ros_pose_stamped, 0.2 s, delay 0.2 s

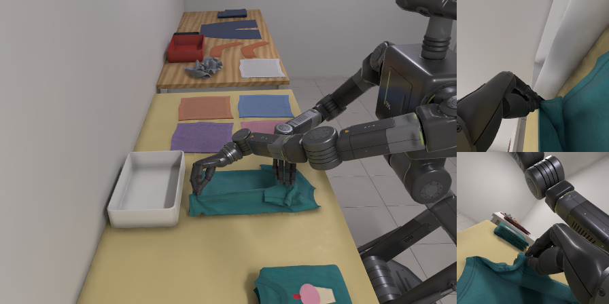R 375 21 89, 7 75 -65, 6 65 76, 0, tips 15 40 124, 22 50 126, 4 49 125, -13 47 122, -28 49 109. L 672 40 78, 29 63 -72, -93 0 -37, 0, tips 15 -47 124, 23 -55 127, 4 -45 124, -13 -47 122, -28 -49 109. Base. Camera 575 998 823, 0 -85 -53, -100 2 -3
right_pose: {position: {x: 0.3747, y: 0.0210, z: 0.0885}, orientation: {x: 0.040, y: 0.909, z: 0.415, w: 0.019}}
right_gripper: {position: 0.0000}
right_thumb: {thumb_x: 0.0147, thumb_y: 0.0399, thumb_z: 0.1239}
right_index: {index_x: 0.0216, index_y: 0.0498, index_z: 0.1255}
right_middle: {middle_x: 0.0039, middle_y: 0.0489, middle_z: 0.1255}
right_ring: {ring_x: -0.0128, ring_y: 0.0466, ring_z: 0.1220}
right_little: {little_x: -0.0277, little_y: 0.0492, little_z: 0.1092}
left_pose: {position: {x: 0.6723, y: 0.0395, z: 0.0779}, orientation: {x: -0.699, y: 0.610, z: 0.108, w: 0.358}}
left_gripper: {position: 0.0000}
left_thumb: {thumb_x: 0.0146, thumb_y: -0.0470, thumb_z: 0.1240}
left_index: {index_x: 0.0229, index_y: -0.0554, index_z: 0.1271}
left_middle: {middle_x: 0.0041, middle_y: -0.0445, middle_z: 0.1238}
left_ring: {ring_x: -0.0128, ring_y: -0.0473, ring_z: 0.1218}
left_little: {little_x: -0.0279, little_y: -0.0491, little_z: 0.1093}
base: {forward: 0.0000, left: 0.0000, turn_left: 0.000}

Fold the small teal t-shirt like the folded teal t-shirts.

right_pose: {position: {x: 0.3749, y: 0.0184, z: 0.0616}, orientation: {x: 0.039, y: 0.899, z: 0.435, w: 0.022}}
right_thumb: {thumb_x: 0.0198, thumb_y: 0.0759, thumb_z: 0.1038}
right_index: {index_x: 0.0185, index_y: 0.0287, index_z: 0.1151}
right_middle: {middle_x: 0.0051, middle_y: 0.0382, middle_z: 0.1192}
right_ring: {ring_x: -0.0127, ring_y: 0.0470, ring_z: 0.1219}
right_little: {little_x: -0.0276, little_y: 0.0494, little_z: 0.1092}
left_pose: {position: {x: 0.6731, y: 0.0371, z: 0.0574}, orientation: {x: -0.696, y: 0.601, z: 0.121, w: 0.374}}
left_thumb: {thumb_x: 0.0206, thumb_y: -0.0827, thumb_z: 0.1029}
left_index: {index_x: 0.0186, index_y: -0.0296, index_z: 0.1153}
left_middle: {middle_x: 0.0047, middle_y: -0.0373, middle_z: 0.1194}
left_ring: {ring_x: -0.0128, ring_y: -0.0480, ring_z: 0.1218}
left_little: {little_x: -0.0277, little_y: -0.0494, little_z: 0.1093}
base: {forward: 0.0001, left: 0.0000, turn_left: 0.000}
